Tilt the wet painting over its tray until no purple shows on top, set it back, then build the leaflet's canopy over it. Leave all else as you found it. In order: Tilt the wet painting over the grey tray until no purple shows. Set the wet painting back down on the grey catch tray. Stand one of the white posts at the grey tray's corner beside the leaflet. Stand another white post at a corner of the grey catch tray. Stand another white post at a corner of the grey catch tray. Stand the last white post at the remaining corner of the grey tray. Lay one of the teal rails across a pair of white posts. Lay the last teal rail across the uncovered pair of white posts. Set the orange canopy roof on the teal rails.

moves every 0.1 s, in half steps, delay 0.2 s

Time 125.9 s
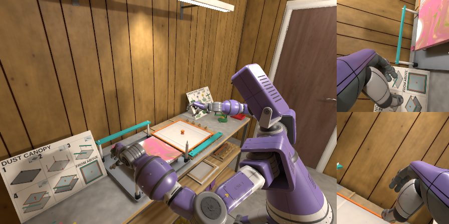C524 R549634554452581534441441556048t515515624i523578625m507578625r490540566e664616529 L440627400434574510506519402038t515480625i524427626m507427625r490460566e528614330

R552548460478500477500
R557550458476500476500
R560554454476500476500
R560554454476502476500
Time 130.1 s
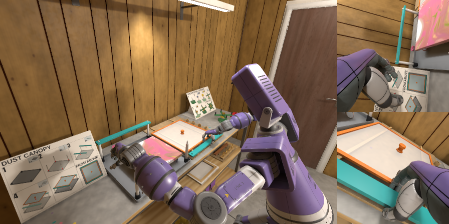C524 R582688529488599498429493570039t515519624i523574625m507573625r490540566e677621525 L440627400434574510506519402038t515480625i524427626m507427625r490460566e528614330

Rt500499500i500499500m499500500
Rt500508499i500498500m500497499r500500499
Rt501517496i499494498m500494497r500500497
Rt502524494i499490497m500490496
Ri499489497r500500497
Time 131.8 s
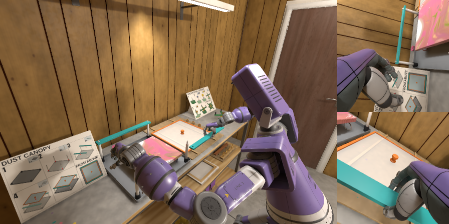C524 R582670530488599498429493570034t515521624i523571625m506571625r490542557e680616524 L440627400434574510506519402038t515480625i524427626m507427625r490460566e528614330

R500462500
R500482500
hold
hold
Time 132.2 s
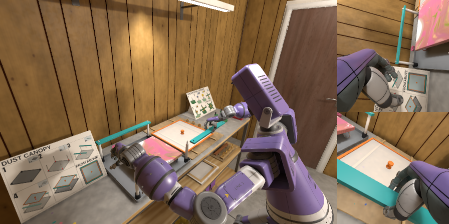C524 R582660530488599498429493570034t515521624i523571625m506571625r490543556e681613524 L440627400434574510506519402038t515480625i524427626m507427625r490460566e528614330

hold
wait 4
R494478496
R488452493
R480428485e475484512
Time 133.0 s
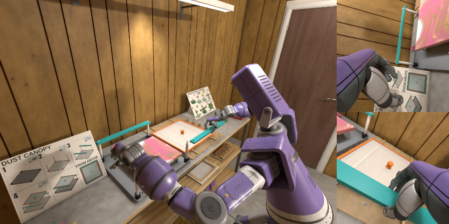C524 R582658530488599498429493570034t515521624i523571625m506571625r490543556e681613524 L440627400434574510506519402038t515480625i524427626m507427625r490460566e528614330

R471418476
R457432461
R443454445
R430476431
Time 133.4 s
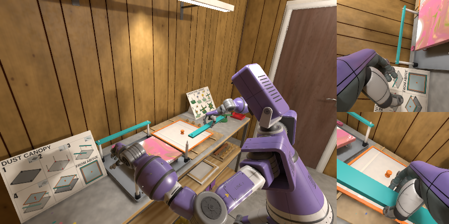C524 R576643524488599498429493570034t515521624i523571625m506571625r490543556e672610527 L440627400434574510506519402038t515480625i524427626m507427625r490460566e528614330

R422492424
R420500418e377502507
R420500420e379496497
R420500418e376496485
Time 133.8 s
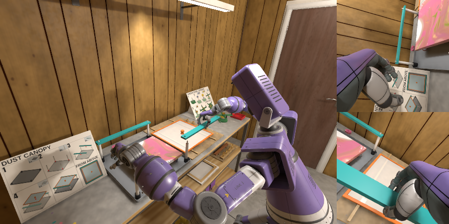C524 R560641509488599498429493570034t515521624i523571625m506571625r490543556e648611531 L440627400434574510506519402038t515480625i524427626m507427625r490460566e528614330

R419500417e378500476
R419498417e382498465
R420502418e389496457
R419500417e391494447
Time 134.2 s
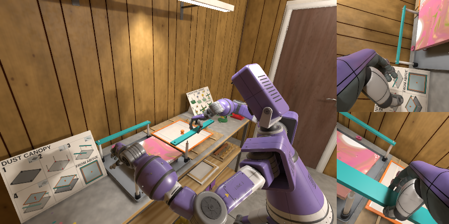C524 R545640494488599498429493570034t515521624i523571625m506571625r490543556e628611527 L440627400434574510506519402038t515480625i524427626m507427625r490460566e528614330

R419500417e399494441
R419498417499498503500e408494435
R420498418e417494431
R422500419e423492426
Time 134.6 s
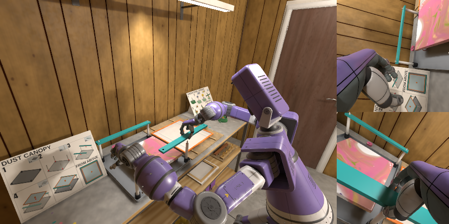C524 R528641476488599498429493570034t515521624i523571625m506571625r490543556e605609516 L440627400434574510506519402038t515480625i524427626m507427625r490460566e528614330

R423500421e429490421
R424502423e433488414
R427504424e445472416
R436510435e458460425
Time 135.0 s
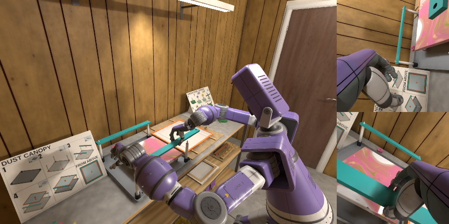C524 R510641457488599497428493570034t515521624i523571625m506571625r490543556e585607496 L440627400434574510506519402038t515480625i524427626m507427625r490460566e528614330

R448514451e468472436
R465518468e480494457
R479516479
R489510492
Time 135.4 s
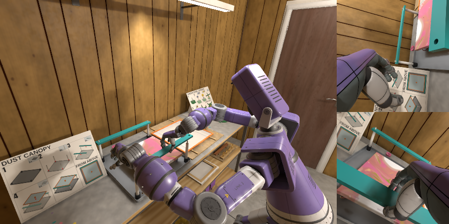C524 R499643446488599498428493570034t515521624i523571625m506571625r490543556e578602484 L440627399434574510506519402038t515480625i524427626m507427625r490460566e528614330

hold
hold
hold
hold
R502500499
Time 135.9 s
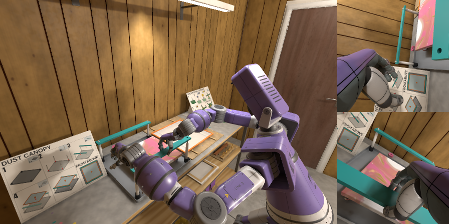C524 R497645444487599497428493569034t515521624i523571625m506571625r490543556e577603480 L440627400434574510506519402038t515480625i524427626m507427625r490460566e528614330

R502502499
R501504502
R501506502502502499500
R501510502
R502514499
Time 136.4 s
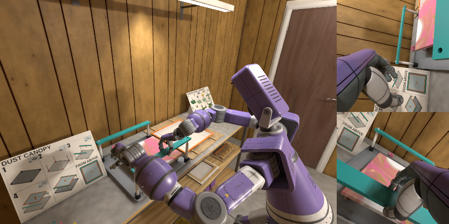C524 R498646444487599497428493569034t515521624i523571625m506571625r490543556e577603480 L440627400434574510506519402038t515480625i524427626m507427625r490460566e528614330

R500518500
R500520500
R500522500
R502522499
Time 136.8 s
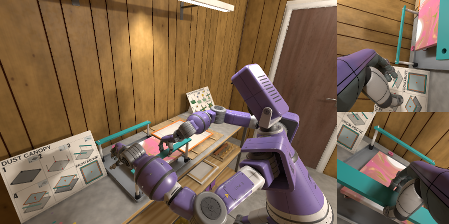C524 R498649444488599498429492570034t515521624i523571625m506571625r490543556e577605480 L440627400434574510506519402038t515480625i524427626m507427625r490460566e528614330

R500518500
R500516500
hold
hold
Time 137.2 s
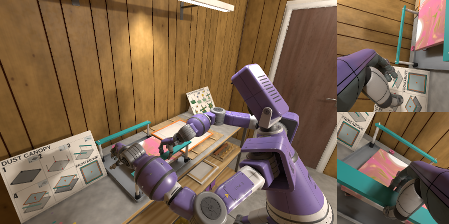C524 R498653444488599498429493570034t515521624i523571625m506571625r490543556e577608480 L440627400434574510506519402038t515480625i524427626m507427625r490460566e528614330

hold
R500500500
Rt501517496i499491498m500492497
Rt500506499i500497499m500497499
Rt500499500i500501500m500501500
Rt500499500m500501500
Rt500499500i500502500m500502500
Rt500498500i500503500m500502500
Rt500495500i500506500m500506500r500499502
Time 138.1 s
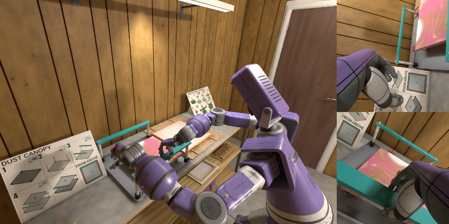C524 R498654444488599498429493570038t515519624i523572625m506573625r490543556e577608480 L440627400434574510506519402038t515480625i524427626m507427625r490460566e528614330

Rt500493500i500507500m500507500r500499505
Rt500495500m500506500r500498506
Rr500498506
Rr500499505
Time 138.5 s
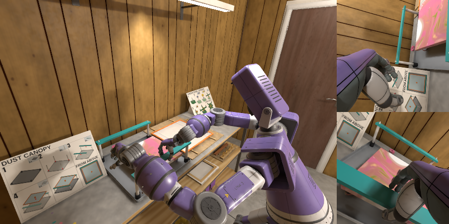C524 R498654444488599498429493570051t515513624i523580625m506580625r490541560e577608480 L440627400434574510506519402038t515480625i524427626m507427625r490460566e528614330

Rr500500504
R500498500
R499488503
R502474508
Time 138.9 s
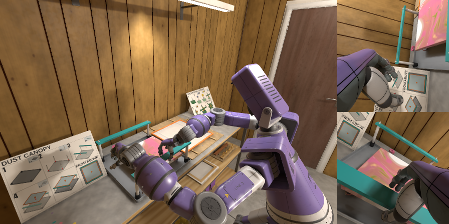C524 R498654444488599498429493570053t515512624i523580625m506581625r490540566e577608480 L440627400434574510506519402038t515480625i524427626m507427625r490460566e528614330

R505462520
R510456535496502502500e515474533
R517458556495504504500e527476553
R523464573494506510500e537486569
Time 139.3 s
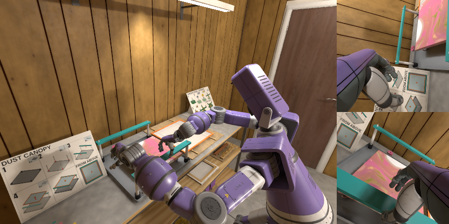C524 R498648447487599498429493570053t515512624i523580625m506581625r490540566e577606482 L440627399434574510506519402038t515480625i524427626m507427625r490460566e528614330

R533474588491510513500e550498583
R540484598489512514500e561506588
R543492601487512515500e573514589
R544496603487514515500e579518584
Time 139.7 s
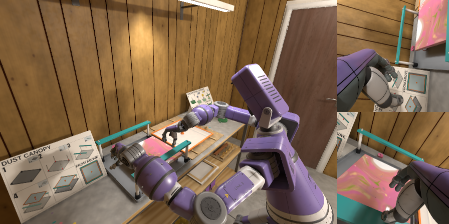C524 R505641466478597493435491575053t515512624i523580625m506581625r490540566e588603501 L440627400434574510506519402038t515480625i524427626m507427625r490460566e528614330

R542496604487514515500e581520574
R542496604486514518500e587520567
R544496603486514518500e593520560
R544496603488514517500e590520550
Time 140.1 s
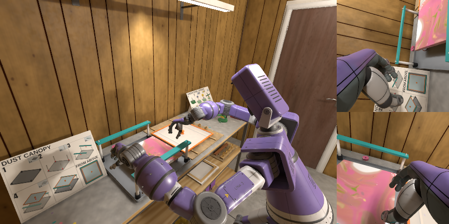C524 R512640484468594487442492581053t515512624i523580625m506581625r490540566e601606513 L440627400434574510506519402038t515480625i524427626m507427625r490460566e528614330

R544496603488512517500e591520543
R541498602487512515500e590520535
R541502600487512515500e585516526
R536510600489512514500e577516519
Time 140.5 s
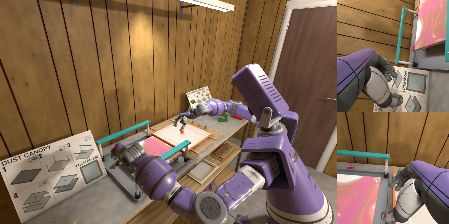C524 R521639506455587482451493587053t515512624i523580625m506581625r490540566e620610525 L440627400434574510506519402038t515480625i524427626m507427625r490460566e528614330

R533522599491512513500e570520513
R529528599491510513500e562520509
R525536601492508511500e553520504
R522542598494508510500e540520501
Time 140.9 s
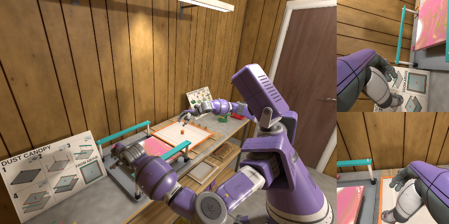C524 R528642530443580479460496592053t515512624i523580625m506581625r490540566e640615530 L440627400434574510506519402038t515480625i524427626m507427625r490460566e528614330

R521546596494508510500e533518500
R521550596494508510500
R519548586494506510500
R516554576494506507500
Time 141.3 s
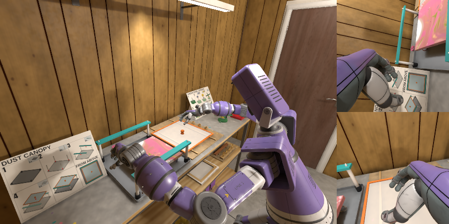C524 R532650548438575478464498593053t515512624i523580625m506581625r490540566e646618530 L440627400434574510506519402038t515480625i524427626m507427625r490460566e528614330

R511558561
R507556543499504503500
R505550529
R504540518
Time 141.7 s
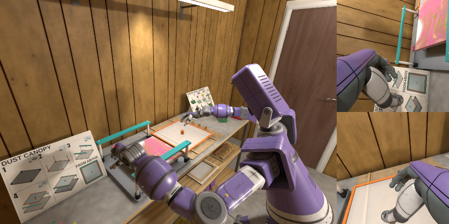C524 R535662563434572477467500595053t515512624i523580625m506581625r490540566e647622529 L440627400434574510506519402038t515480625i524427626m507427625r490460566e528614330

R500522509
hold
hold
hold
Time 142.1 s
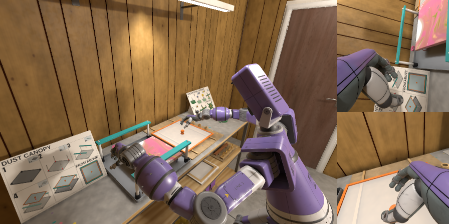C524 R535668566433571478468500595053t515512624i523580625m506581625r490540566e646626529 L440627400434574510506519402038t515480625i524427626m507427625r490460566e528614330

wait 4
R500512500
R500528500498500501500
R498542501e492512497
R498548501e491514495
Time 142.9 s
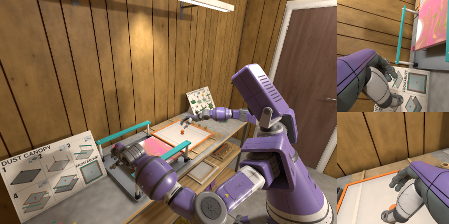C524 R535670566433571478468500595053t515512624i523580625m506581625r490540566e646626529 L440627400434574510506519402038t515480625i524427626m507427625r490460566e528614330

R499544498501500502500e491516495
R499538498e493516494
R500530500e494514496
R500518500e496510497
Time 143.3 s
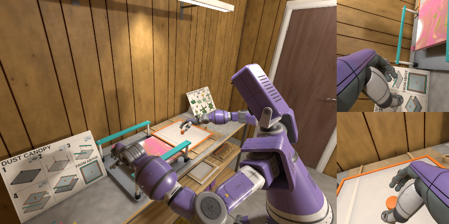C524 R535680566433570478468500595053t515512624i523580625m506581625r490540566e644630527 L440627400434574510506519402038t515480625i524427626m507427625r490460566e528614330

R500508500
hold
R500502500
hold
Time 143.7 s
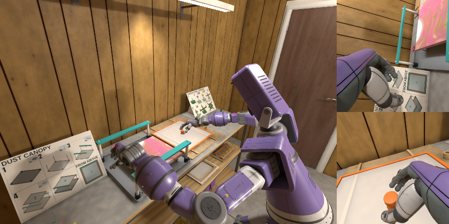C524 R535683566433570478469500595053t515512624i523580625m506581625r490540566e643631527 L440627400434574510506519402038t515480625i524427626m507427625r490460566e528614330

Rt500503500i500497500m500497500
Rt500506500i500495500m500495500
Rm500495500
Rt500505500i500495500m500495500
Rt500504500i500495500m500495500
Rt500504500i500495500m500495500
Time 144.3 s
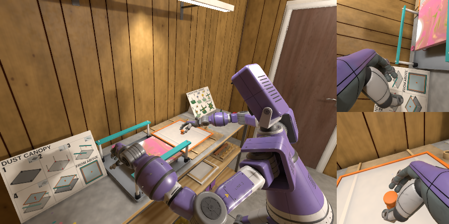C524 R535683566433570478468500595044t515517624i523576625m506576625r490540566e643631527 L440627400434574510506519402038t515480625i524427626m507427625r490460566e528614330

Ri500495500m500495500
Rt500504500i500495500m500495500
Rt500504500i500495500m500495500
Rt500504500i500495500m500495500
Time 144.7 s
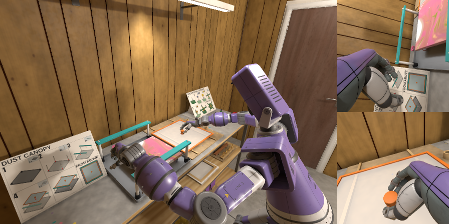C524 R535683566433570478468500595033t515521624i523570625m506570625r490540566e643631527 L440627400434574510506519402038t515480625i524427626m507427625r490460566e528614330

Rt500504500i500499500m500495500
Rt500499500i500499500m500499500
Rt500508498i500495498m500497498r500500499
Rt501516496i499491498m500494497r500500497
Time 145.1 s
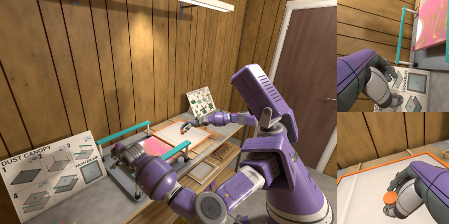C524 R535683566433570478469500595027t515524625i524567626m506565626r490540566e643631527 L440627400434574510506519402038t515480625i524427626m507427625r490460566e528614330

hold
Rm500494498r500500497
R500498500i499491498r500500497
R500490500t501515496
R500480500m500493497r500500497
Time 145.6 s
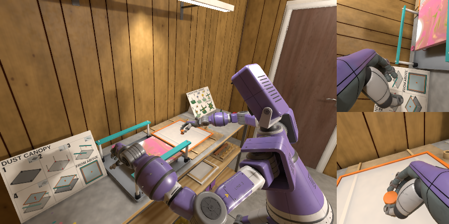C524 R535683566433570478469500595024t515526624i524566626m506564625r490541562e643631527 L440627400434574510506519402038t515480625i524427626m507427625r490460566e528614330

R500464500t502517495i498491497r500500497
R500450500t503519495i498490497m500492497
R501430502t504521494i498489497m500491497r500501497
R503420501
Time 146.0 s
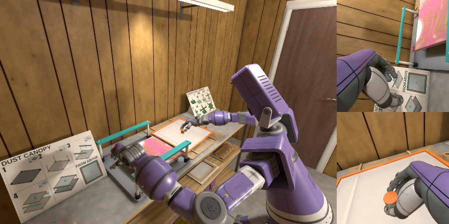C524 R535680566433570478469500595024t514526624i524565626m506564625r490541559e644630527 L440627400434574510506519402038t515480625i524427626m507427625r490460566e528614330

R500408500
R500402500r500501499e511456508
R499396498e506454508
R501396497e503458505
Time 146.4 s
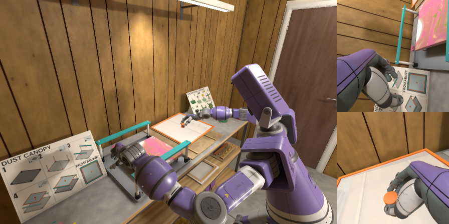C524 R535664566433570478469500595023t514526624i524565626m506564625r490542556e646624529 L440627400434574510506519402038t515480625i524427626m507427625r490460566e528614330

R495402494e497464504
R490412487e490466502
R479430474
R468440464
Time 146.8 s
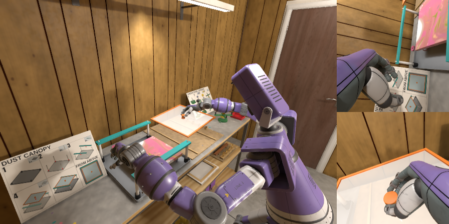C524 R534641566433570478469500595023t514526624i524565626m507564625r490542556e646614530 L440627400434574510506519402038t515480625i524427626m507427625r490460566e528614330

R456466450
R445476435t505521494i498489496m499491496r500501500
R439490427
R436496426e445494491
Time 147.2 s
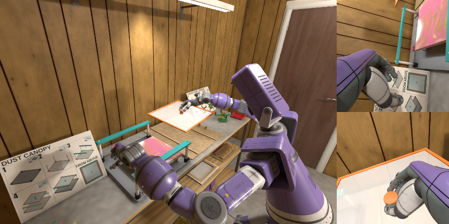C524 R527630557433570478469500595023t514526624i524565626m507564625r490542556e639611530 L440627400434574510506519402038t515480625i524427626m507427625r490460566e528614330

R434500421e439494487
R432498421e434496482
R432500421e433498479
R435500422e431498475
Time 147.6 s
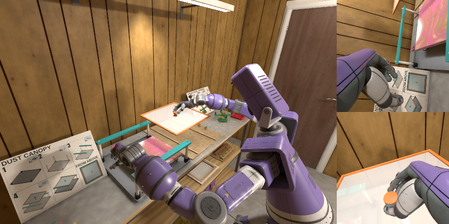C524 R513630541433570478469500595023t516526624i523566625m506563625r490543556e626610527 L440627400434574510506519402038t515480625i524427626m507427625r490460566e528614330

R437498423e431498471
R436496424e428496465
R436498424e428496461
R435502422m500493498e428496454
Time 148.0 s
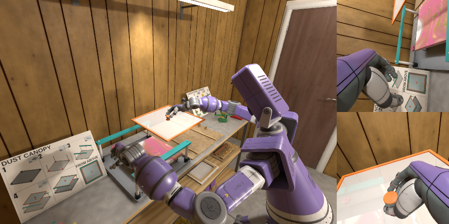C524 R501630526433570478468500595023t515526624i523566625m506563625r490543556e615610523 L440627400434574510506519402038t515480625i524427626m507427625r490460566e528614330

R434498421e430492449
R435498422e431494442
R435500422e433496437
R434498421e434494430
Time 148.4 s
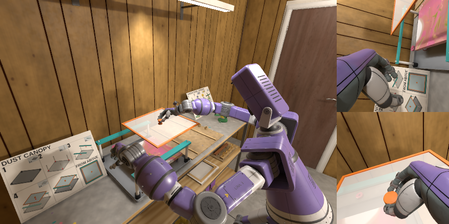C524 R485630508433570477468500595023t515526624i523566625m506563625r490543556e597609510 L440627400434574510506519402038t515480625i524427626m507427625r490460566e528614330

R437500423e438494425
R439500427e442484419
R448508436e453482425
R458514449e464492433
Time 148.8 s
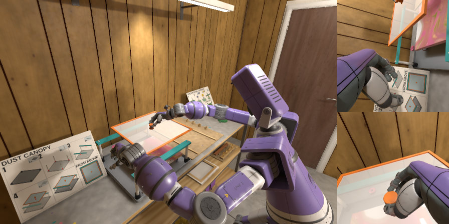C524 R471630491433571477468500595023t515526624i523566625m506563625r490543556e583607494 L440627400434574510506519402038t515480625i524427626m507427625r490460566e528614330

R470518465
R480520476
R490522487
R496518495
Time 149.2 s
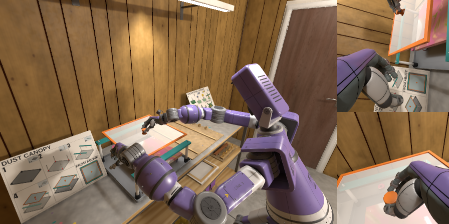C524 R463634481433570478468500595023t515526624i523566625m506563625r490543556e577607482 L440627400434574510506519402038t515480625i524427626m507427625r490460566e528614330

R500510500
hold
R502498499t502521494m500492497
hold
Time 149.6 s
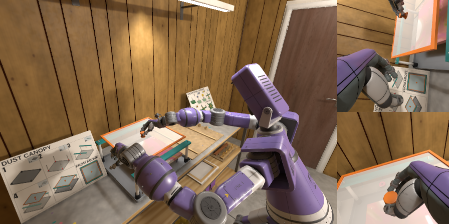C524 R462637480433570478469500595023t515526624i523566625m506563625r490543556e577608481 L440627400434574510506519402038t515480625i524427626m507427625r490460566e528614330

hold
R500502500
R500506500498498501500
R500510500
